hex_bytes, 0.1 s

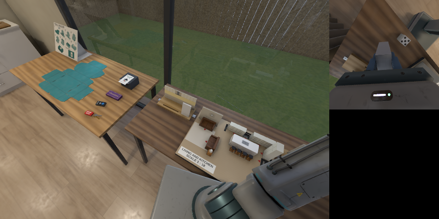R 710 626 -26, 0 100 0, -97 0 -26, 36. Base. Camera 776, 0 78 63, 100 0 0

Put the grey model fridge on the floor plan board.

72681A7AD80480364CCB7800800800
